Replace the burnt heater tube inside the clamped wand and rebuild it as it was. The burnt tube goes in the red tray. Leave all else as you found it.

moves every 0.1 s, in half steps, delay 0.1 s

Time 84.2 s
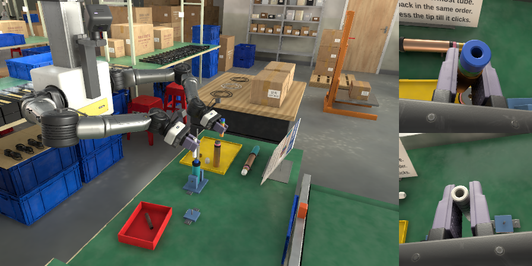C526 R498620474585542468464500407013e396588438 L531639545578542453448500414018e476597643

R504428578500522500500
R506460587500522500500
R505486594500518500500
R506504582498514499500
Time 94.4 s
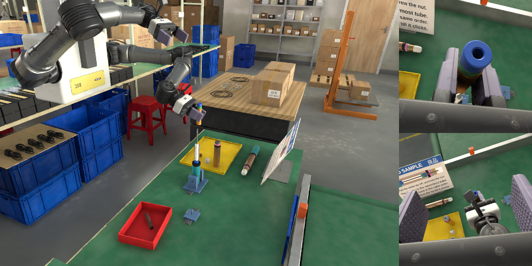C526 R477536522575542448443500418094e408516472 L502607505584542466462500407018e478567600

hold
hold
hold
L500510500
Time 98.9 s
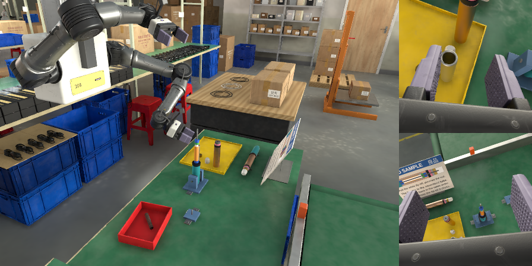C526 R477536523575542449443500418094e408517472 L492654553589542482481500402051e475594626

L539518507500498500500
L528512498
L512506496
hold
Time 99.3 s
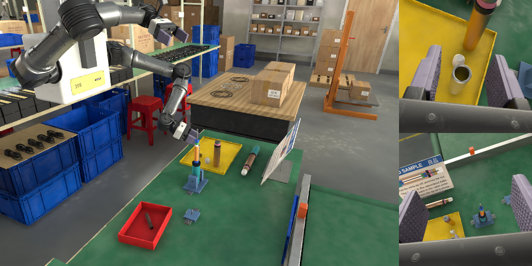C526 R477536523575542449443500418094e408517472 L499657554589542484482500402051e475595629

hold
hold
L506518499500500500496
L511538498e497514483
L514554497
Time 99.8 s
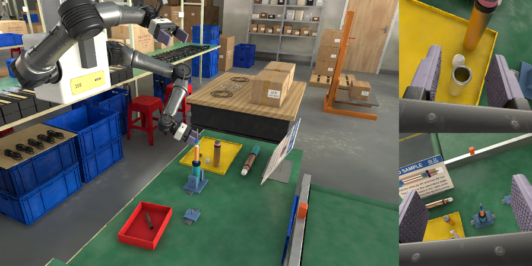C526 R477536523575542449443500418094e408517472 L500661554589542484482500402047e474596628

L514556497
L509554497
L506542499
L503524499
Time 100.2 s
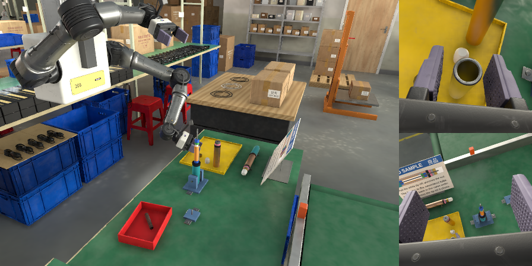C526 R477536523575542448443500418094e408516472 L502671554589542484482500402047e473601625

hold
hold
L500500500500500500473
hold
hold
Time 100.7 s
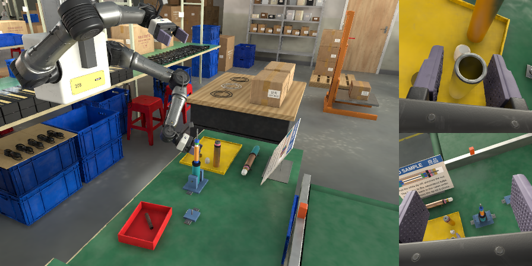C526 R477536523575542449443500418094e408516472 L503673554589542484482500402047e472603624

hold
hold
hold
L500498500
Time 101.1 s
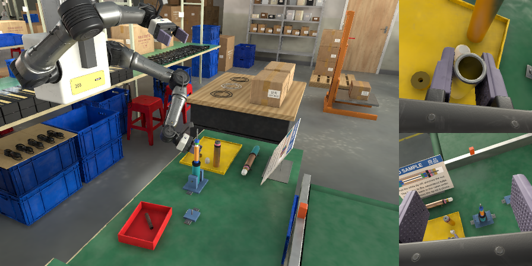C526 R477536523575542449443500418094e408516472 L503673554589542484482500402026e472603624

L500484500
L500466500
L502440501
L500422500
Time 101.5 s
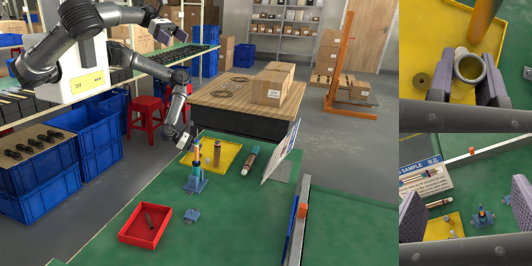C526 R477536523575542449443500418094e408516472 L503670554589542484482500402026e473601625

L500430500e513458514
L500452500e510468507
L501476498
hold
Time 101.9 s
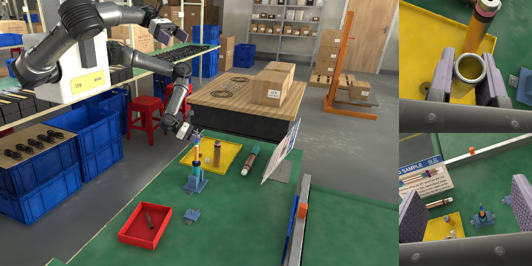C526 R477536523575542449443500418094e408517472 L503656554589542484482500402026e475593629

L500500500
hold
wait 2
L500484493
L500464483500502500500
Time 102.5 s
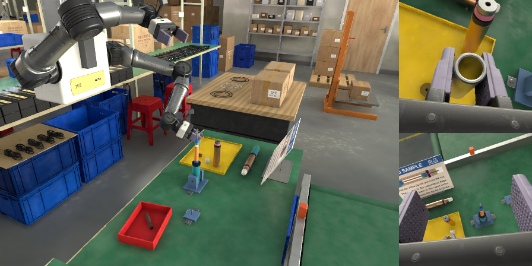C526 R477536523575542449443500418094e408517472 L503655554589542484482500402026e475592629

L500432468500504500500
L500408454500506500500
L499390446500508500500e515436479
L498382443500510500500e513430478
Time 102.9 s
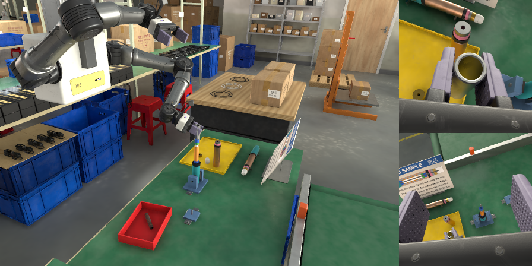C526 R477536523575542449443500418094e408517472 L502640546588542481479500402026e477586627

L499380441500510500500e510432475
L499382441500508500500e508430471
L498384440500508500500
L499388438500510500500
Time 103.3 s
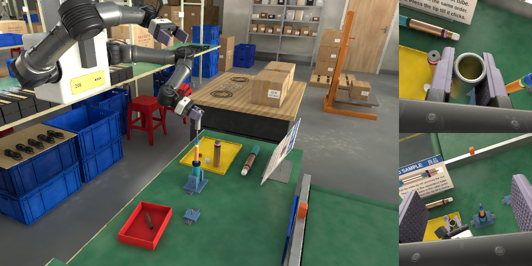C526 R477536523575542448443500418094e408516472 L502615534587542475473500404026e479571622

L499414428500510500500
L498444416500508500500
L496478407500508500500
L496500407498508499500
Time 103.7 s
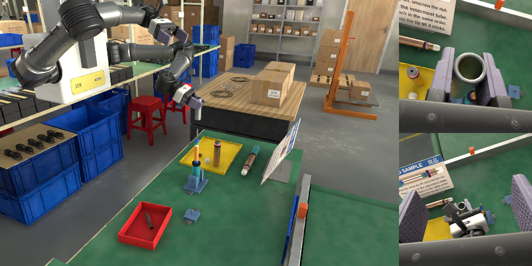C526 R477536523575542448443500418094e408517472 L502599518585543470467500406026e479561612

L497510427
L497508452500504500500
L500504476
hold
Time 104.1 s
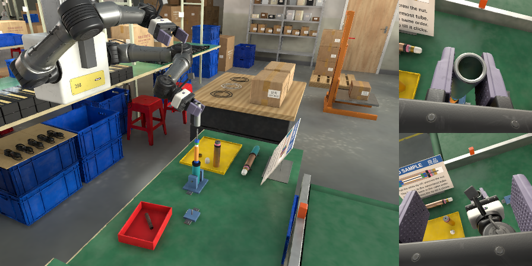C526 R477536523575542448443500418094e408516472 L501601504584543466463500407026e478563599

hold
hold
hold
L498508499
L498520499
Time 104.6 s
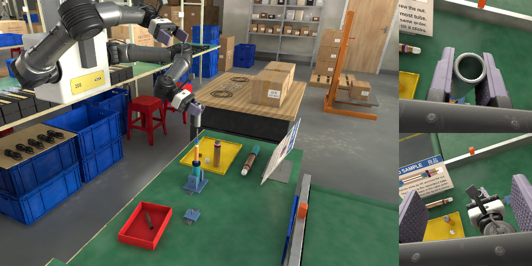C526 R477536523575542449443500418094e408517472 L501601504584543466463500407026e478563598

L498542499
L500558500
L500558500
L500548500
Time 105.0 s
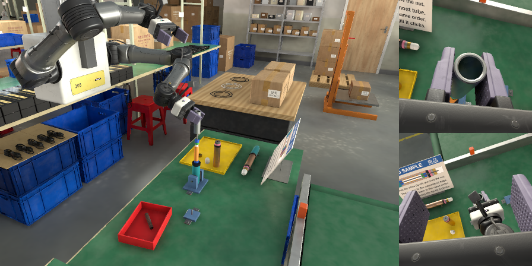C526 R477536523575542448443500418094e408517472 L501610504584543466463500407026e477568597

L500538500e497518493
L499536502e497516493
L502540501e497518493
L500550500
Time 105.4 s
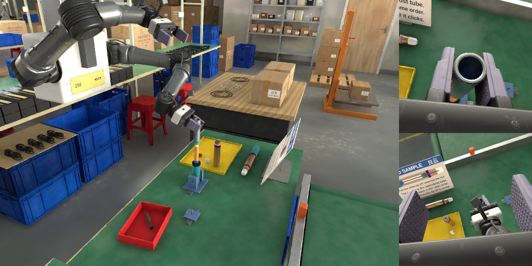C526 R477536523575542448443500418094e408516472 L501619504584543466463500407026e477572596

L500566500
L498578499
L499576502
L499562502
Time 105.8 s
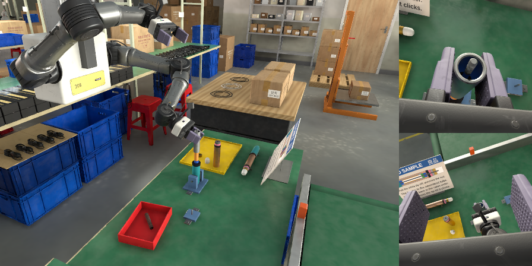C526 R477536523575542448443500418094e408517472 L501635504584543466463500407026e475583593

L500544500
L500532500
L500526500
L500522500
